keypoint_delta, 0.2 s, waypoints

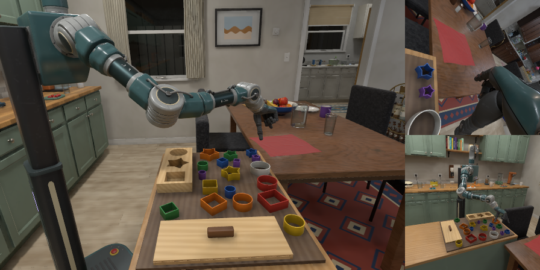R 259 316 911, 28 96 -4, 56 -13 82, 72, tips 15 -12 123, 16 105 124, 6 44 74, -10 40 66, -21 39 60. Base. Camera 492, -1 34 94, 100 2 0

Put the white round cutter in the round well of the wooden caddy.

R509528473454501513468514493t500500500i500500500m500500500r500500500l500499501 B500500500
